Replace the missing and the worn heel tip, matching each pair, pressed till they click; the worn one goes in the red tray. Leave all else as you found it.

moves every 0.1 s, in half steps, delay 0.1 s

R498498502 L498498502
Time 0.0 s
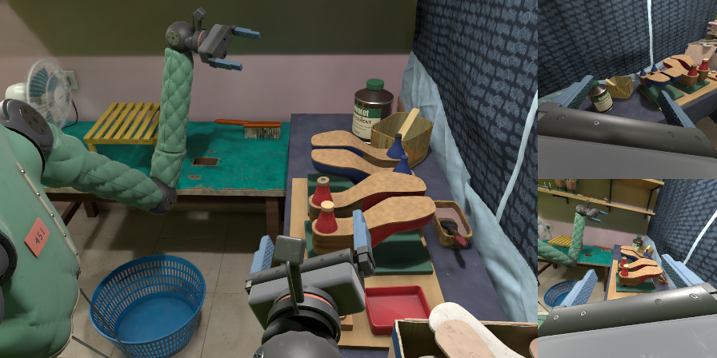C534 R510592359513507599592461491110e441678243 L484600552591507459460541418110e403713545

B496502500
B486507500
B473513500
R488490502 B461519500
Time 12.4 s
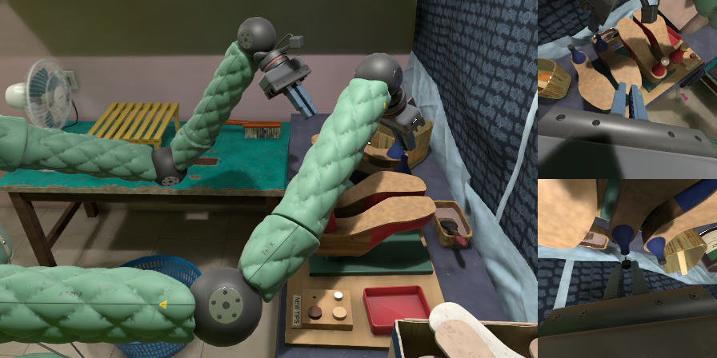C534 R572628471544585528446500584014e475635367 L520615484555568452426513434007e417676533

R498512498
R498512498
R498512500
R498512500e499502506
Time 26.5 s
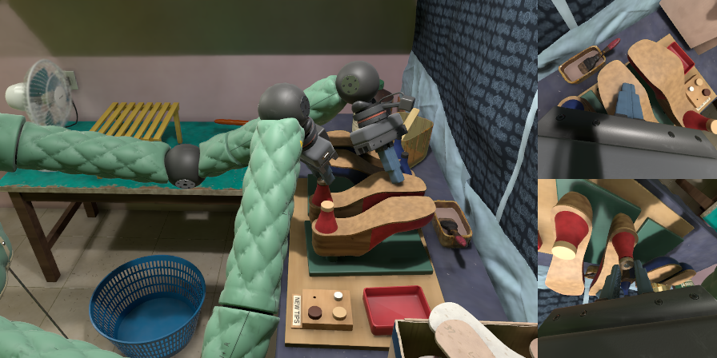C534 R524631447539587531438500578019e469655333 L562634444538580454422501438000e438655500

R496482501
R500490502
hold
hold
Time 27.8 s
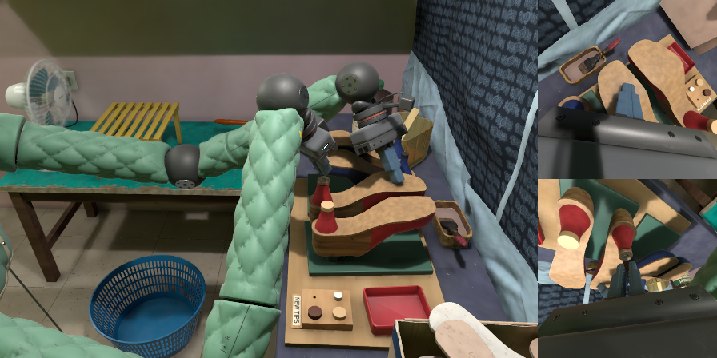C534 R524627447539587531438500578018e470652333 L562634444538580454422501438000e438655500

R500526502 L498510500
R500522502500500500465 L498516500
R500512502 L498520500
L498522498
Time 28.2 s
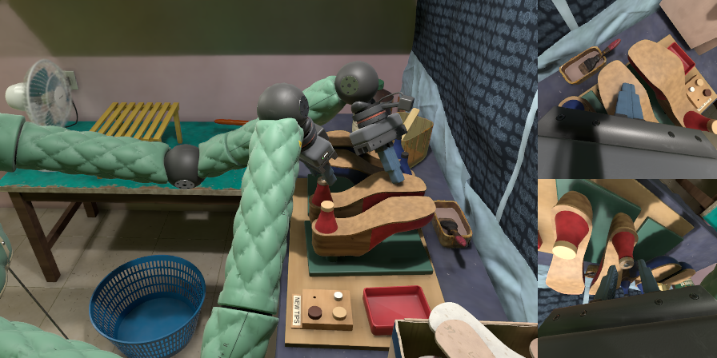C534 R524632447539587531438500578035e468655332 L562634444539580454422501438000e438656500

L500524498
R500498500
R500494500
R500490500
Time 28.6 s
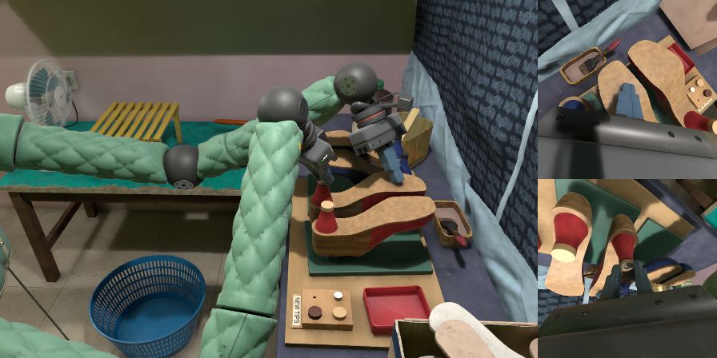C534 R524633447539587531438500578023e468656332 L562634444539579453422502438000e438656500

R498486500
R498484500
R498480500
R498478500
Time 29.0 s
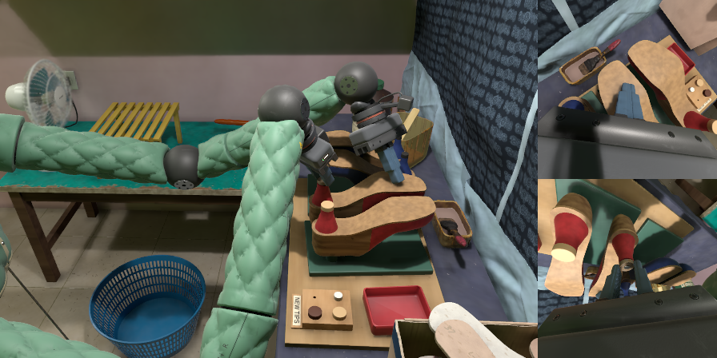C534 R524633447538587531438499578023e468656332 L562634444539579453422501438000e438656500

R498478500
R498480500501500496500
hold
hold
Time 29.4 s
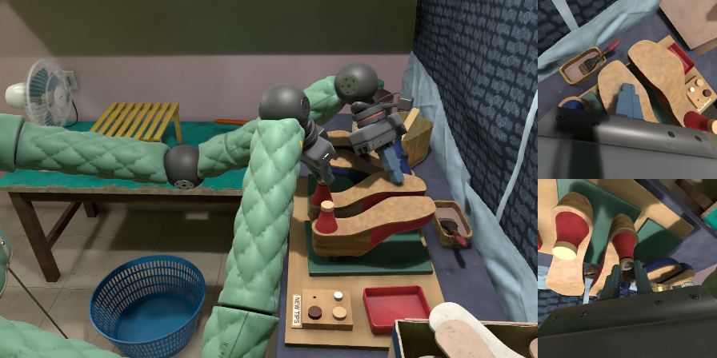C534 R524632447538587531438500578023e469655333 L562634444539579453422501438000e438656500

R496480499
hold
R498480500
R500494500
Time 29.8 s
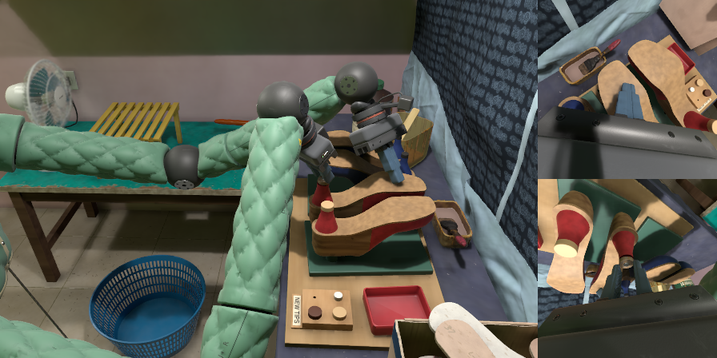C534 R524630446539586531438500578006e469654333 L562634444539579453422501438000e438656500

hold
R498498502
hold
L498498502500500500500
hold
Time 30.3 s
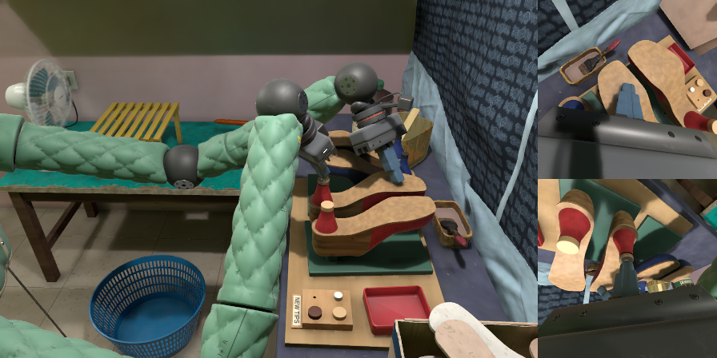C534 R524630446539586531438500578000e469654333 L562634444539579453422502438000e438656500

hold
R496492501
hold
R498496500500500500535
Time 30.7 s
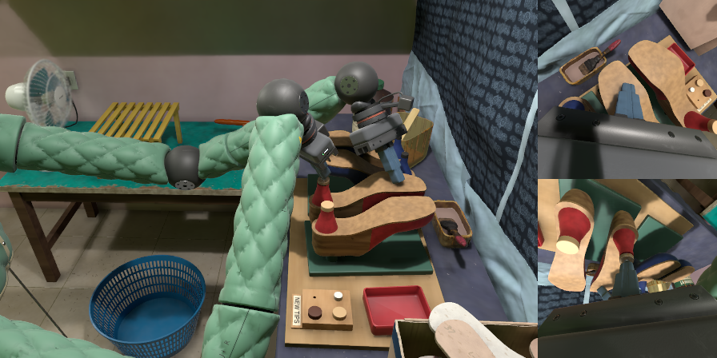C534 R524630446539586531438500578000e469654333 L562634444539579453422501438000e438656500

hold
R498502502
R499514506 L498504500
R499520506500500500482 L498508500
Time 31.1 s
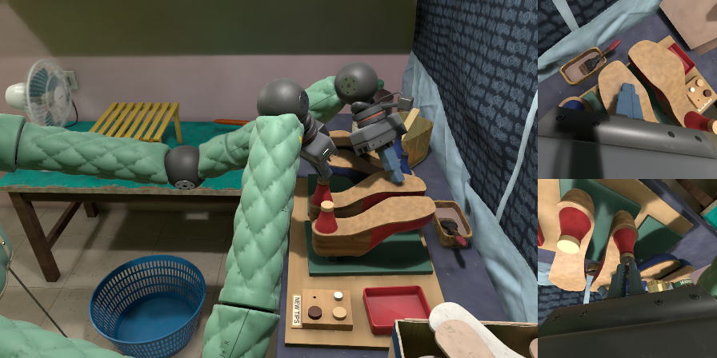C534 R524630446539586531438500578018e469654333 L562634444539579453422502438000e438656500

R499514504 L498512500
L498518498
L498522498
R500498502 L500524498
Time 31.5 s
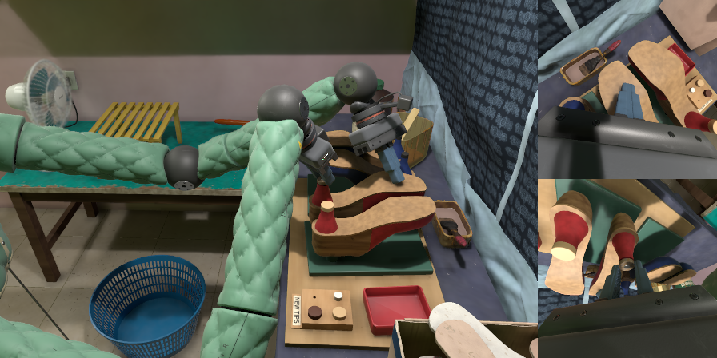C534 R524633447539586531438500578023e468656332 L562634444540579453422502437000e437657500

R498494502
R498484502
R498470500
R498456500
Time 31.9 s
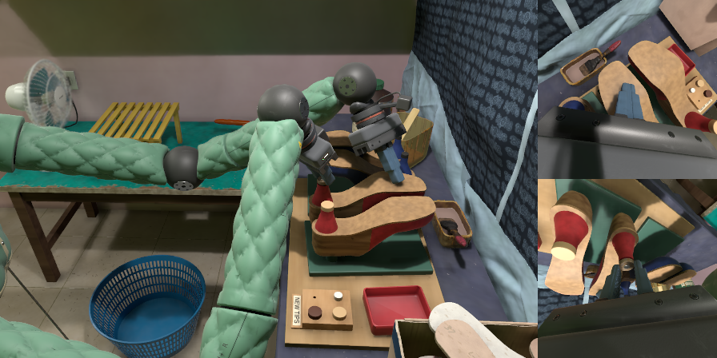C534 R524633447539587531438500578023e468655333 L562634444540578453422502437000e437657500

R496458499
R498482502
R500492502
hold
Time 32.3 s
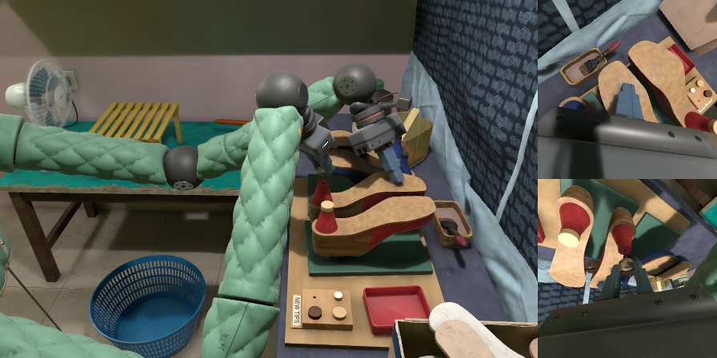C534 R524626447539586531438500578023e470652334 L562634444540578453422502438000e437657500

hold
hold
R506482485 L498500498
R518470466 L498474498502500502510
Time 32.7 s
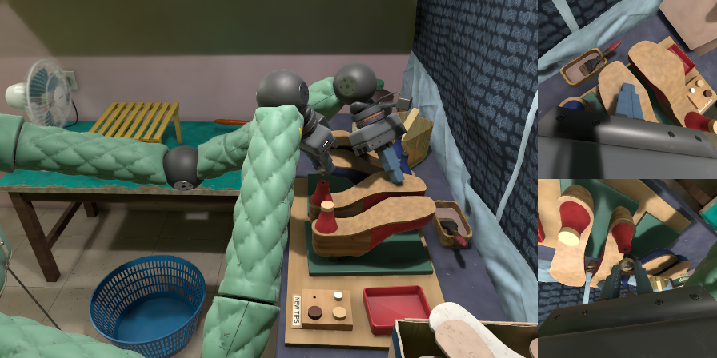C534 R524626447539586531438500578023e470652334 L562634444540578453422502438000e437657500

R530476438500506500500 L496438501502500502500
R537492419500512500500 L487406508502500502540
R543510406500516500500 L474398522500500500531e515442510
R547524406498518500500 L468410533500500500533e507454521
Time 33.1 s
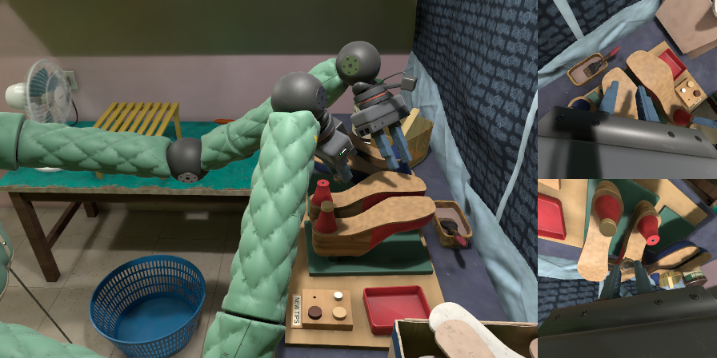C534 R532623432541587529442499582023e469650326 L561621445538580454422501438040e440650499

R546536414498520498500 L467434541
R548544413500522498500 L467450541500500502516
R544550414500522500500 L468464533
R542554418500522500500 L474472524
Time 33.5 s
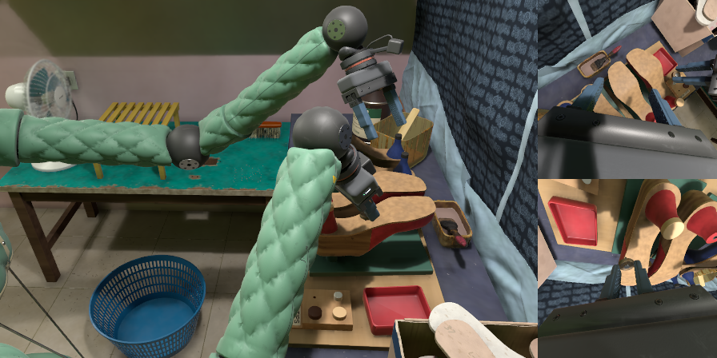C534 R542632413545586523455500589023e464653313 L555608453538580454422501437077e440644505

R538564425500522500500 L485484516
R536572429498520500500 L492494509
R529578444498518500500e473530467
R521578455500514500500 L498498502
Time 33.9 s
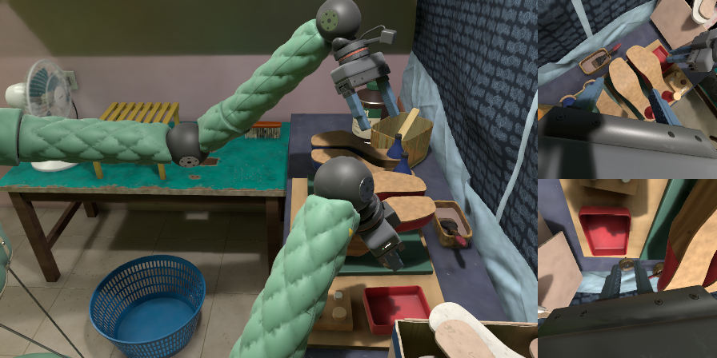C534 R551646396547587515469500595023e457659303 L552606455538580454422501437077e440644508

R513574468500510500500
R507564481
R503546494
R500534498500500498513
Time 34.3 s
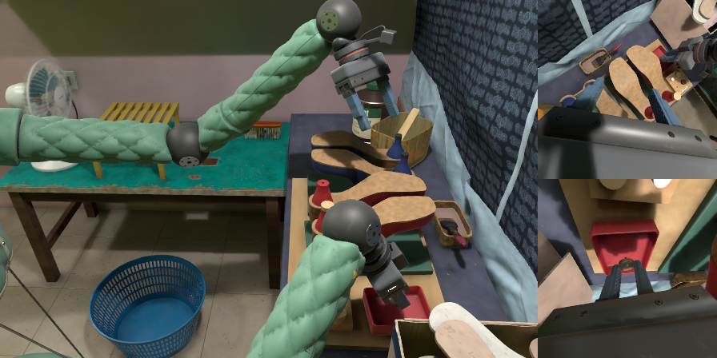C534 R554662390548587513475500597023e452665297 L552606456538580454422501437077e440644508

R498516500
R498502500
hold
hold
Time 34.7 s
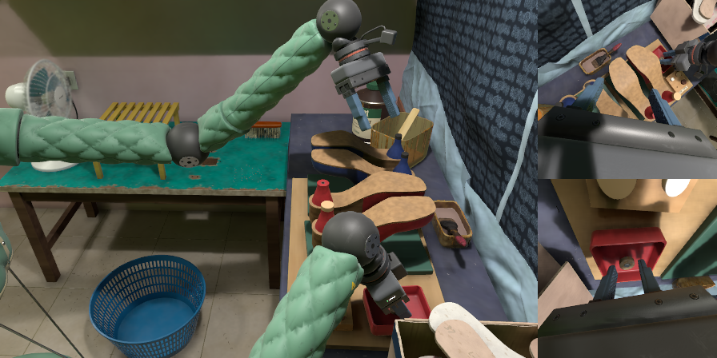C534 R554666390549586513475500597036e450667296 L552606456538580454422501437077e440644508

hold
hold
hold
hold
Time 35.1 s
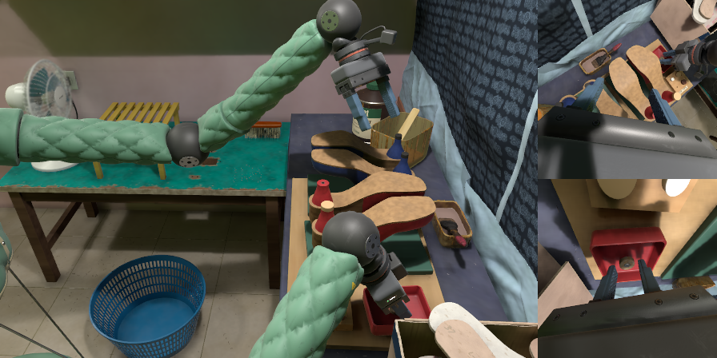C534 R554666390549586513475500597036e450667296 L552606456538580454422500437077e440644508

hold
hold
hold
hold
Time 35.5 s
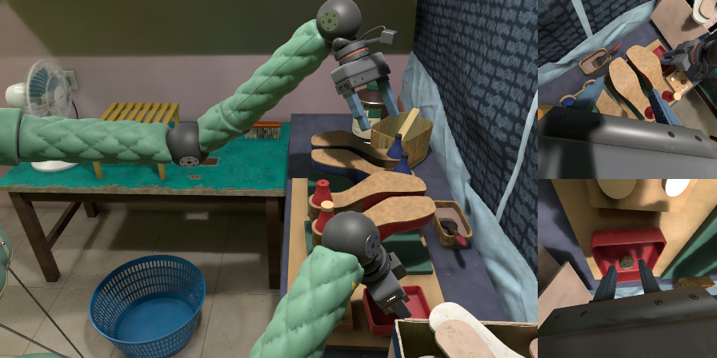C534 R554666390549586513475500597036e450667296 L552606456538580454422501437077e440644508

hold
R484476499500504500500
R466458497500508500497
R436454492500516500500
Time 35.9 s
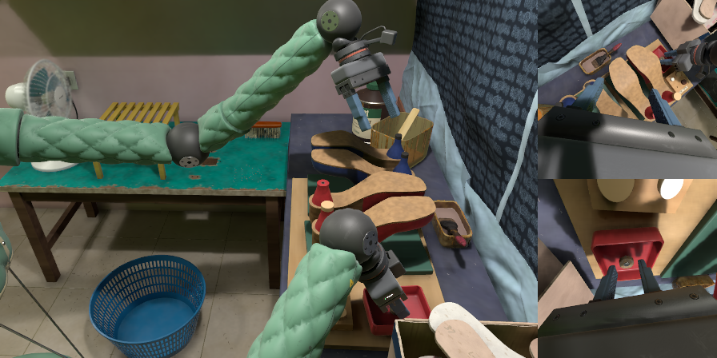C534 R552663390549586512477500597036e450667296 L552606456538580454422500437077e440644508

R415466488500522500500
R407476489500524500500
R414486490500520502500e487506482
R434504494498512502500
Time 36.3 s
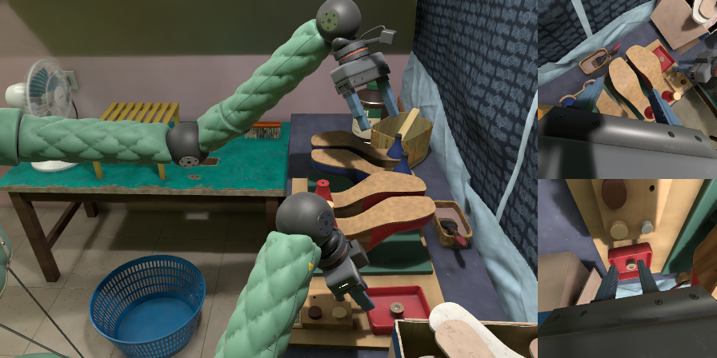C534 R535657387551586505492500600033e448667292 L552606456538580454422501437077e440644508

R456514495498506502500
R478510500
hold
R496498501
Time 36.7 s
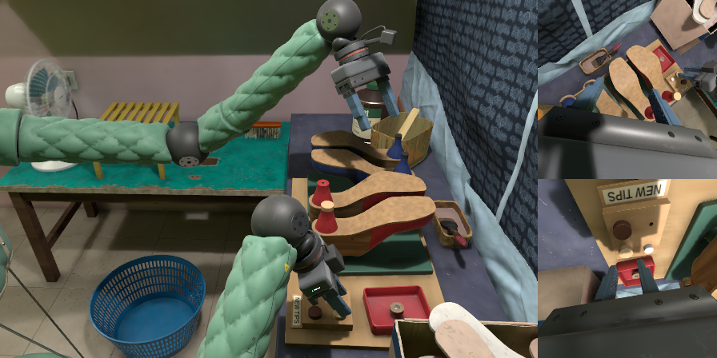C534 R528659386550587502496500600033e445668288 L552606456538580454422501437077e440644508

hold
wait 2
R498508502
R498520502
R498526502
